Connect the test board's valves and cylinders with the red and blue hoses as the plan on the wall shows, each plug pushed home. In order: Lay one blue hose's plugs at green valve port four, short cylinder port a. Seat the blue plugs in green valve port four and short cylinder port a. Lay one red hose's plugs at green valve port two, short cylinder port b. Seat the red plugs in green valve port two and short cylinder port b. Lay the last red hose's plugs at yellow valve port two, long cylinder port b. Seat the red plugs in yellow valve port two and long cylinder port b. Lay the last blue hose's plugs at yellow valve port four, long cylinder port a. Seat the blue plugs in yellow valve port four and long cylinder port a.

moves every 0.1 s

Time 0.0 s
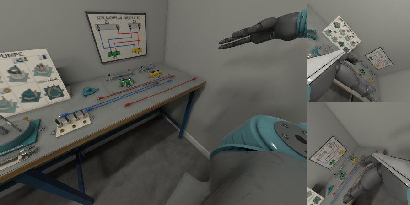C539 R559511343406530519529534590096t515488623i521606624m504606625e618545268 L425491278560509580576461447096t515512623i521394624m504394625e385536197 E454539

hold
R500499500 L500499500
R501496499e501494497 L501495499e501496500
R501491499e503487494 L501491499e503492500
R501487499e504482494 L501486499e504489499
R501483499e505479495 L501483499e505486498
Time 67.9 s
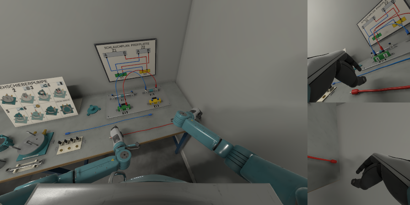C548 R574645339561579492550469581011t515529624i515565626m506544574e577600267 L440656324478575562555562444011t515471624i516435625m507456574e409604246 E500549

L500501502 B486504489
hold
hold
hold
hold
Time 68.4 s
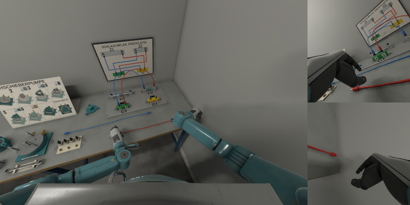C549 R574645338561579492551470581011t515529624i515565626m506544574e577600266 L440656324478576562555562444011t515471624i516435625m507456574e408604245 E500549

hold
hold
hold
hold
hold
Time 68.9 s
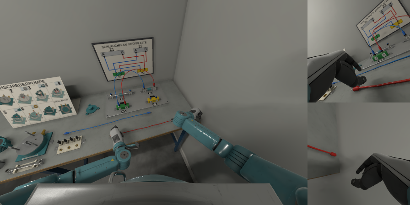C549 R574645339561579492551470581011t515529624i515565626m506544574e577600266 L440656324478576562555562444011t515471624i516435625m507456574e408604246 E500549

R499495508499497498500 L498501507497500503500
R499491517498493495500 L497502515493501506500
R498487525498489493500 L495503522490501509500
R497486529497487493500 L494503524488501511500
R498487527496486494500 L494501521486501511500
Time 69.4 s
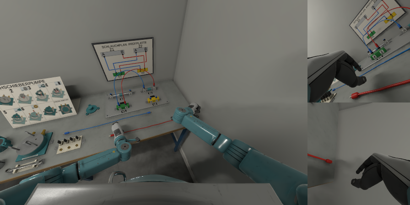C549 R573640348568573498536469588011t515529624i515565626m506544574e576596271 L438657332469580552546560435011t515471624i516435625m507456574e410603251 E500549

R498490523496485495500 L494498515484502510500
R498494519495486497500 L494496508484502509500
R498498514494486499500 L493493502484502508500
R498500511493486500500 L493491497483502507500e490492509
R498502508493487501500 L493489494483502506500e490491509
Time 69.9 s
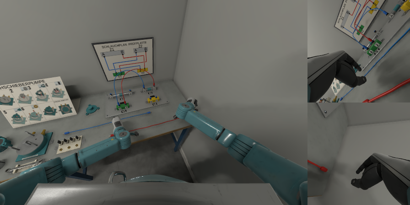C549 R572637358571570509510477597011t515529624i515565626m506544574e581593274 L434655335457586528535545418011t515471624i516435625m507456574e408600258 E500549

R498505506493487502500 L494489491482502506500e491492507
R499506504492487503500 L494488489482501506500e492493506
R499507503492487503500 L494488487482501506500
R499508503492488503500 L493489486483501505500
R499511502492489504500 L494492487483501505500
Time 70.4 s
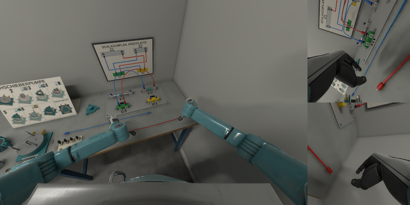C549 R571641361565575515487492599011t515529624i515565626m506544574e587591273 L430649327448586501529519406011t515471624i516435625m507456574e404596261 E500549

R499512502492489504500 L494495488484501505500
R499514502494490503500 L495499490487501504500
R499515502495492502500 L496504492490501503500
R499516501496495501500 L497508494493501502500
R499515501498497501500 L498511496495500501500
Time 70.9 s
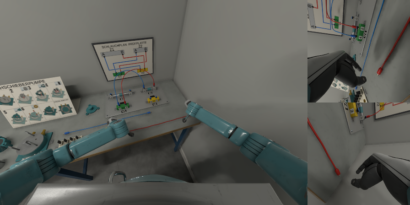C549 R571647362559579516472501596011t515529624i515565626m506544574e589589273 L428648322443580485526501403011t515471624i516435625m507456574e404595262 E500549

R500510500
L500503500
hold
hold
hold
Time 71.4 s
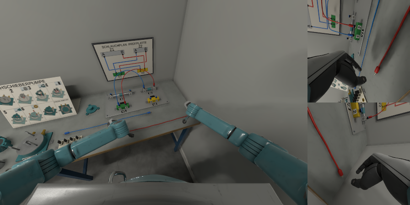C549 R570651362558580517470502596011t515529624i515565626m506544574e588590273 L427651321442580482526498404011t515471624i516435625m507456574e405596262 E500549

R500510499e497500502 L501509500500501500500
R500520499 L502519500
R499524500499499500500 L502524500
R499524499 L501524500501501500500
R500520500 L500521500
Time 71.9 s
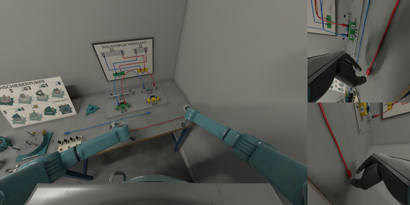C549 R570661362558580516470503595011t515529624i515565626m506544574e584591274 L428661321442579484525498403011t515471624i516435625m507456574e408598261 E500549

R500517500 L500518500
R500513500 L500513500500500500500
R499510500 L500509500
R500506500 L500506500e501500503
R500503500 L500504500
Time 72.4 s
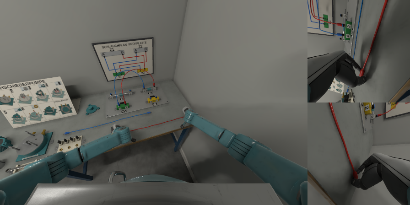C549 R570666362558580517470502595011t515529624i515565626m506544574e580593274 L428666322441579484525499403011t515471624i515436625m507456574e410599261 E500549

R500503499500500500500
Lt501495499i501503499
Lt501489497i501509497m500500497
Lt502483495i503515495
Li502514496m500500497
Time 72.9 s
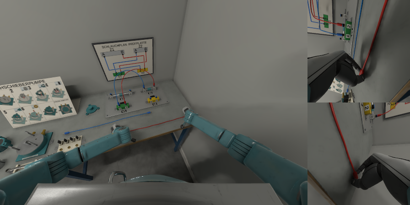C549 R570666362558579517470502595011t515529624i515565625m506544574e580593274 L428667322441579484525499403002t515465622i516440623m507456572e410599262 E500549

Lt501491497i501510497m500500497
Lt501493498i501508498m500500497
Lt501495499i501506499m500500497
Rt500503500i500497500 Lm500500497
Rt500505500i501494500 Lt501489496i502511496m500500497
L499503499t501488496i502512496m500500497
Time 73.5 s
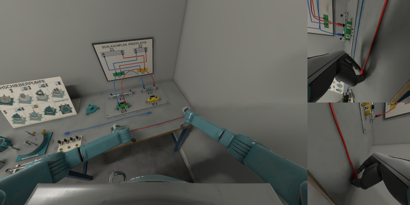C549 R570666362558579517470502595008t515531624i515564626m506544574e580593274 L428666322441579484525499403002t515465623i516441624m507456567e410599262 E500549

Rt500505500i501493500 Lt501486495i502514495m500500497
R501503499t500505500i501492499 Lm500500497
Ri501491499 Lm500499498
Rt500501500i501494499
Rt501507497i502489496m500500499
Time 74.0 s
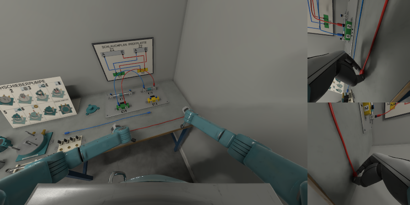C549 R570666363558579517470501595002t515535625i515560627m506544574e580593274 L428666322441580484525499403001t515464623i516441624m507455563e410599262 E500549

Rt502514495i503482494m500500497
R500501498t502519492i504479491 L500501499
R496491497498501501500m500500497 L503491500500499499500
R491478498497501503500t502519493m500500497 L509478503502498497500
R485465499495502507500t501513496i501486495m500500497 L516468509506496494500t501492498i501508498
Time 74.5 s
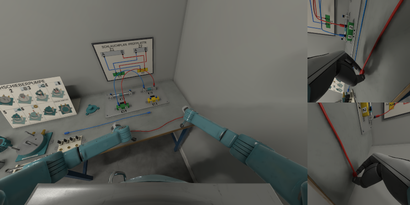C549 R568662361557581515470503595001t515535624i517558626m506544571e583592274 L430662322443581485526500403001t515464623i516441624m507455563e409599262 E500549

R479460498493504511500t501508498i500491497m500500497e512487508 L523465512509494492500t501497499i500504499m500500499
R476460498491505513500t502510497i501490497m500500497 L526466514511492490500
R475464498490504514500t502513496i502488496m500500497 L526470515512492489500
R476467498490504514500t502515495i502486495m500500497 L525474515513492489500t501495499i501505499
R476469498490505514500t502516495i502484495m500500497 L525476514513492489500
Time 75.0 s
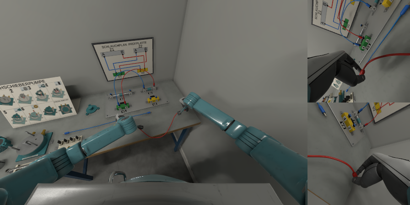C549 R555642360537593498476511596001t515535624i516558626m506544566e586586278 L443646330461592496540513409003t515466623i516441624m507455562e414599265 E500549

R476471498490505514500t502511497i502490497m500500497 L525478514512492489500e514501508
R477473499491505514500t502510497 L525479514512492490500e515500509
R478474499491505514500m500501498 L525480514513492490500
R478475498490505515500i501490497 L525481514513492489500
R477476498490505515500 L524482514512492489500
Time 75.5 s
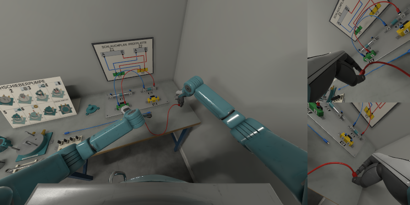C549 R542628358510597479480523595002t515535624i516558626m506545563e581582284 L458635338479597513556523421003t515465623i516441625m507455562e422600268 E500549

R478477499491505514500 L524483514512492489500
R478477499491504514500 L524483513513492489500
R479478499491504514500 L523484513513492489500
R481481499492504512500 L521486512511493490500
R483484498492504511500 L519488510509494491500
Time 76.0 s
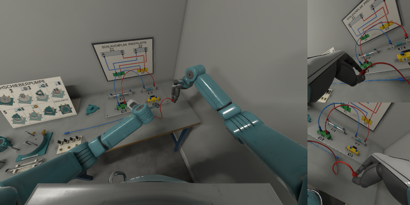C549 R530617357485593465480532593002t515535624i516559626m506545562e576579289 L470626345494595531571526434003t515465623i516441625m507455562e433600270 E500549

R486487499493503509500 L516490508508495493500
R489489499495502507500 L512493506507496495500t500495499i500504499m499500501
R494494499498502504500 L507496504504498497500t499505502i499496502m499502512
Lt499502502i499498502
R500501500500500500500 Lt500501502i500499502
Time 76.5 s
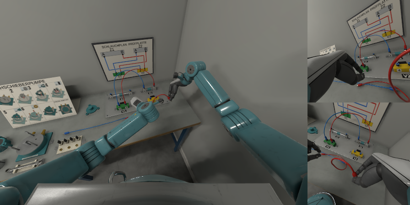C549 R524611356472586458480537591002t515535624i516559626m506545562e573577291 L476622349501591542578525443000t515463623i516443625m506457571e438600271 E500549

Lt500498501i500503501
Lt500496500i501505500m500499501
Lt500495500i501506499
Lt500496499i501506498
Lt501490497i502512496m500500498
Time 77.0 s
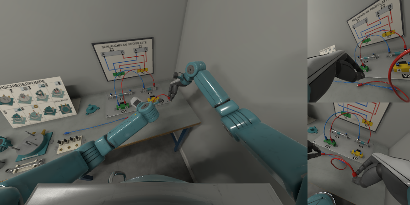C549 R524611356472586458480538590002t515535624i516559626m506545562e573577291 L476622349501591541578525442000t515460625i517447626m506456574e438600271 E500549

R500500501 Lm500500497
Lt500496499i500504499m500500497
Li500504499m500500497
Lt500497499i500503499m500500497
Lm500500497
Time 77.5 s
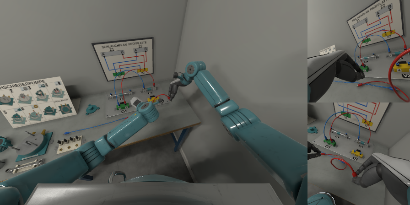C549 R524611356473586458480538590002t515535624i516559626m506545562e573577291 L476622349501591541578525442000t515460625i517449626m506456569e438600271 E500549

Lt501496498i501504498
Lt500496499i500501500m501500500
Lt500496499i500499500m500500502
Li500499500m500500503
Lt501495499i501501500
Lt500497499i500499500m500500502
Lm500500502
Lt500495498i500502499m500500501
Lt500497499i500499500
L500501500
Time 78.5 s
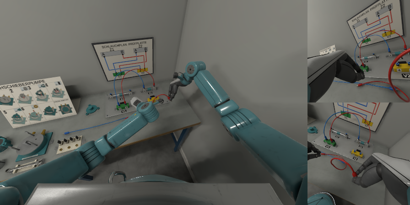C549 R524611356473586458480538590002t515535624i516559626m506545562e573577291 L476622349501591541578525442000t514461625i517450625m506456572e438600271 E500549

Lm500500501
hold
hold
hold
hold
hold
Lt500497499
hold
hold
hold
hold
hold
hold
hold
hold
hold
hold
hold
hold
hold
hold
hold
hold
hold
Lt500497499
hold
Li500498500
hold
hold
hold
hold
hold
Li500498500m500500499
hold
hold
hold
hold
hold
hold
hold
hold
hold
hold
hold
hold
hold
hold
hold
hold
hold
hold
hold
hold
hold
hold
hold
hold
hold
hold
hold
hold
hold
Li500497500
hold
hold
hold
Li500498500
hold
hold
hold
hold
hold
hold
hold
hold
hold
hold
hold
hold
hold
hold
hold
hold
hold
hold
hold
hold
hold
hold
hold
hold
hold
hold
hold
hold
hold
hold
hold
hold
hold
hold
Li500499500
hold
hold
hold
hold
hold
hold
hold
hold
hold
Li500498500
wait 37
R499500500 Li500497500
R497500500 L498500499 B500499499
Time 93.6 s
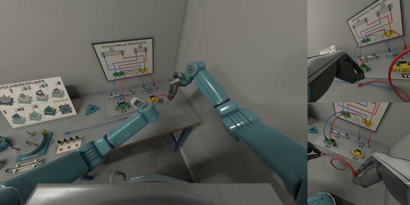C549 R524611356473586458480538590002t515535624i516559626m506545562e573577291 L476622349501591541578525442000t514461625i518450625m506456572e438600270 E500549

R494500499500499500500 L494500498500499500500 B501497497
R490500499 L489500497 B503495494
R486500498500498500500 L486500495500498500500 B504494492
R482500498500498500500 L483500494500498500500 B505492490
R477500496500498500500 L479500492500497500500 B505490488
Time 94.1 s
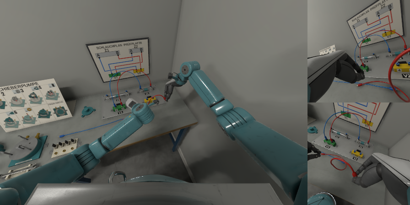C549 R516611355474587457477538590002t515535624i516559626m506545562e569577292 L469622346500591542579525445000t514461625i518450625m506456572e433601267 E500549

R475500495500497500500 L476500491500497500500 B506488487
R474500494500497500500 L475500490500497501500 B506488485
R473500494500497500500 L474500489500497501500e479502491 B507487484
R471500494500497500500 L473500488500496500500e478501490 B507487484
R471500493500497501500 L473500488500496500500 B507487484
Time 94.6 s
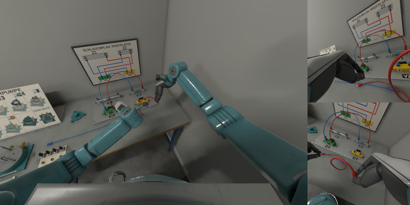C549 R502611352476587456472538588002t515535624i516559626m506545562e560577293 L455622340497591542583526450000t514461625i518450625m506456572e422603262 E500549

R472500493500497501500 L474500488499497500500 B506487485
R474500493500497500500 L475501488499497500500 B506487486
R476499494500497500500 L478500489500497500500 B506489487
R479500494500497500500 L480500490i499498500 B505490488
R482500495 L483501492500498500500 B504492490
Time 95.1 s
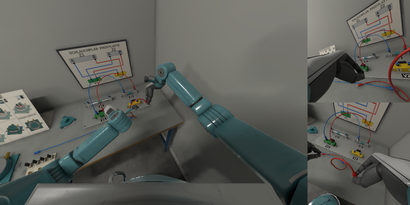C549 R490611349478586454468538587002t515535624i516559626m506545562e552575293 L443622335496591541585525453000t514461625i518450625m506456572e414603256 E500549

R486500495500499500500 L487500493500498500500i500498500 B504494492
R490500497500499500500 L491499495i500498500 B503496494
R494500499 L495500498500499500500 B501497497
hold
hold
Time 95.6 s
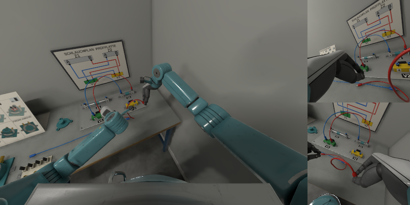C549 R485611348479586454467538586002t515535624i516559626m506545562e549575294 L439622333495591541586525455000t514461625i518450625m506456572e411603254 E500549

hold
hold
hold
hold
hold
hold
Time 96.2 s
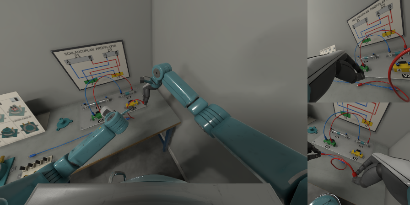C549 R485611348479586454467538586002t515535624i516559626m506545562e549575294 L439622333495591541586525455000t514461625i518450625m506456572e411603253 E500549

hold
hold
L495502501496501502500t501498499i500497501
L490504502491501504500t500504499i499491501m500500501
L486507502486502505500t500511500i498483502m500500502
L483508503484502506500t500512500i498484500
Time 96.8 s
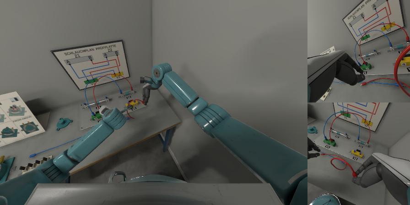C549 R485611348479586454467538586002t515535624i516559626m506545562e549575294 L435625333490596527583523450003t514467624i517442627m506456573e411602256 E500549

L481510503483503506500i498488499
L481510503482503507500i499495498
L482511503482503507500t500501500
L482512503482502507500
L481513503482502507500t500499500
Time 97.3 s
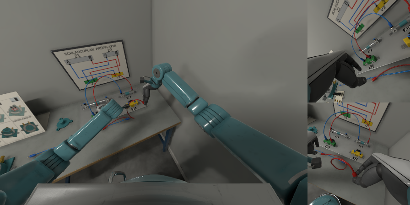C549 R485611348479586454467538586002t515535624i516559626m506545562e549575294 L424631334478597495578515440013t514473624i515434626m506456574e409598263 E500549

L482514503482503507500
L482516503483503507500e499491515
L482517503483503506500
L482519503483502506500
L484521503484502506500
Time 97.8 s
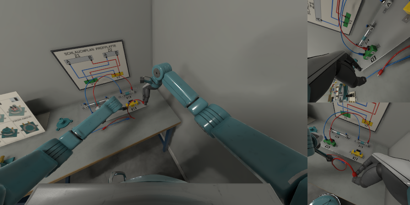C549 R485611347479586454467538586002t515535624i516559626m506545562e549575294 L414640334465587466574503433012t515472624i515434626m506456574e410594270 E500549

L486522503487502505500t501499500
L488523502490502504500
L493521501494502503500
L496517500497501502500
L499510500
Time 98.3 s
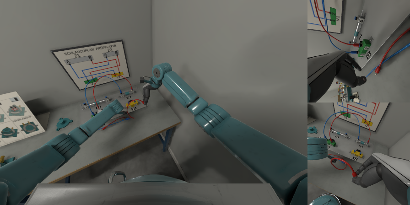C549 R485611347479586454467538586002t515535624i516559626m506545562e549575294 L409650334459579455572498431011t515471624i515434626m506456574e416593275 E500549

hold
hold
hold
hold
L496510495
L492519491499499500500
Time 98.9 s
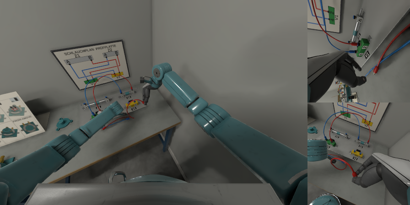C549 R485611347479586454467538586002t515535624i516559626m506545562e549575294 L409652334459580455572498431011t515471624i515434626m506456574e416594274 E500549

L492524490
L495525493
L497523496
L499518499
L501512501
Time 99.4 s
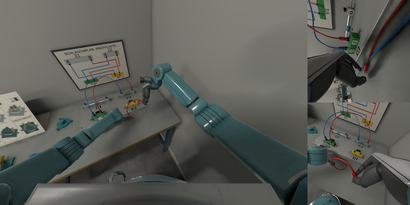C549 R485611347479586454467538586002t515535624i516559626m506545562e549575294 L406665330459579454573498432011t515471624i515434626m506456574e419596273 E500549

L503507503
L505503505
L507502506
L507502507500500499500i500501499
L506502507
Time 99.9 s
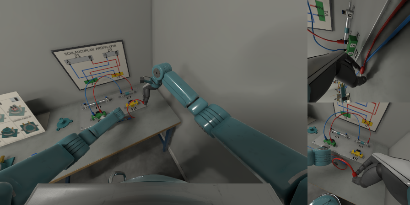C549 R485611348479586454467538586002t515535624i516559626m506545562e549575294 L408666333460579454573498432011t515471624i515434625m506456574e424595276 E500549

L505503505i501502499
L504503503
Li501503500
L502504501
hold
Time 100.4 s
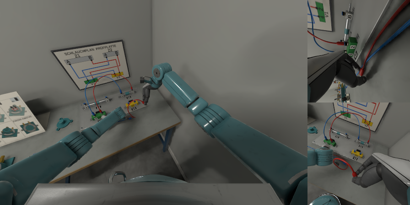C549 R485611348479586454467538586002t515535624i516559626m506545562e549575294 L409666334459579454573498432011t515471624i515435625m506456574e426594278 E500549

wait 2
L502503502t500496500i501505500
L501503503
L501503503
Lt500497500i501505500
L503503501t500497500i501505500
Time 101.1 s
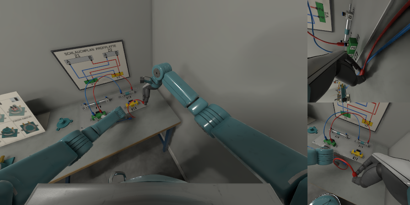C549 R485611348479586454467538586002t515535624i516559626m506545562e549575294 L408666335459579454573499432005t515467624i515439626m506456574e426593278 E500549

Lt500497500i501506500
Lt500496500i501507499
Lt500496499i501508498
L503502500t501489497i503515495m500500497
R499498500 L504491501501500498500t502482494i504522492
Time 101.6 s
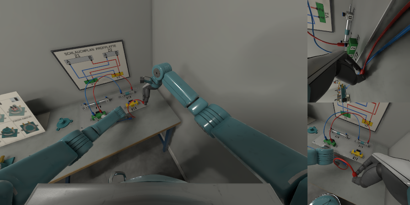C549 R485611348479586454467538586002t515535624i516559626m506545562e549575294 L409666336459579454573499432002t515465624i515440627m506456574e426593278 E500549

R498497499499501501500e503498501 L504478502503499497500t502481493i504522491m500500497
R497497498499503503500e506499501 L502464504506498495500m500500497
R498499497498505504500 L501456506509496493500m500500497
R500502496498506505500 L500455509512495491500m500500497e472495493
R501504496497506505500 L500458510513495491500m500500497e476494494
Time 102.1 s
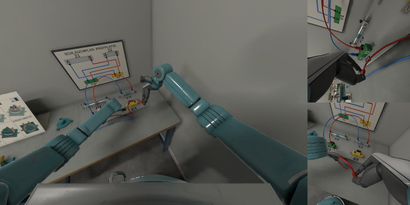C549 R484610346472584454470538587002t516535624i516559626m506545562e552576293 L411648339470589465576500435001t515465624i516443626m506456569e414593274 E500549

R502506496497506505500 L500461510514495491500
R502506496497506505500 L499464510514495490500m500500497
R503506496497507505500 L498466509514495490500
R502506497498506505500 L498468510514495491500m500500497
R503507497498506506500 L499470510514495490500
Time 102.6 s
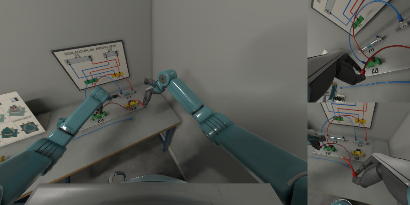C549 R485613344459578454477540589002t516535624i516559626m506545562e555582289 L411629345490599488582502443001t515465624i516443626m507456565e406591270 E500549

R503507496497506506500 L498471509514495490500
R503507496497506505500 L498471509514495490500m500499498
R503507496497507505500t500509497 L498472509514495491500
R503507496498507505500 L498473509513495491500e493498497
R503507496498506505500e509509492 L498475509513496491500
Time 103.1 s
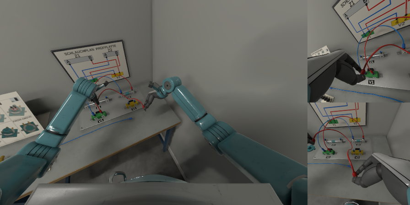C549 R486617342446571456484543589002t516535624i516559626m506545562e558589284 L411613351508599513587500451002t515465624i516443626m507455562e402591268 E500549

R503506497498505505500e510506494 L498477509512496492500
R503506497498504504500e509504495 L499481507511496492500
R502506498498504503500e508503496 L499484506509497494500
R501504498498503503500e507502497 L499488504507498495500
R501502499e504501499 L500494503504499497500
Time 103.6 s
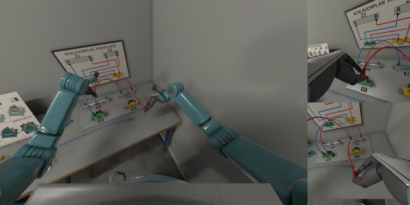C549 R487619341437566458487545589002t515535624i516559626m506545562e563591281 L410603355519593532590497456002t515465624i516443626m507455562e401591267 E500549

L500498501
hold
hold
hold
hold
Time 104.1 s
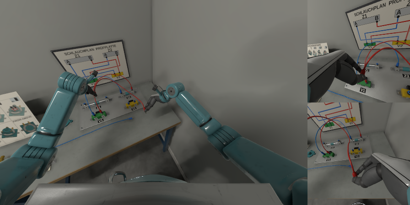C549 R487619341437565458487545588002t515535624i516559626m506545562e563591281 L410603355520592533590496456002t515465624i516443626m507455562e401591267 E500549

hold
R500500500500501500500 B502501501
B510506505
B521513510
B533520515
R497502503 B542526520
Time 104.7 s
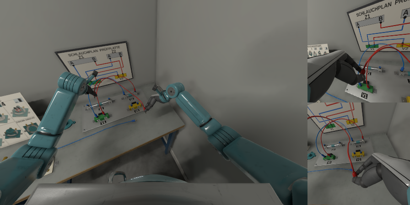C548 R487619341436565459488545589002t515535624i516559626m506545562e561591285 L410602356520592534590497456002t515465624i516443626m507455562e399591269 E500549

B547530523
B550532524
B550532524
B548531523
B542527521
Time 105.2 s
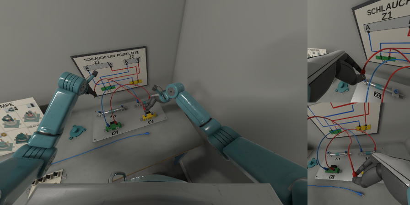C549 R487620341437565458488545588002t515535624i516559626m506545562e563591281 L410603355520592533590496456002t515465624i516443626m507455562e401591266 E500549

B534521517
B524515511
B512508506
hold
hold
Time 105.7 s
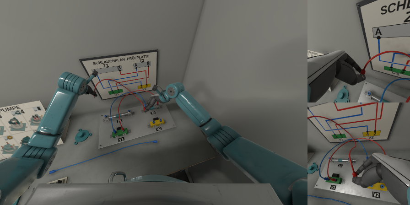C549 R487620341437565458488545588002t515535624i516559626m506545562e564591280 L410603355520592533590496456002t515465624i516443626m507455562e401591266 E500549

hold
hold
hold
hold
hold
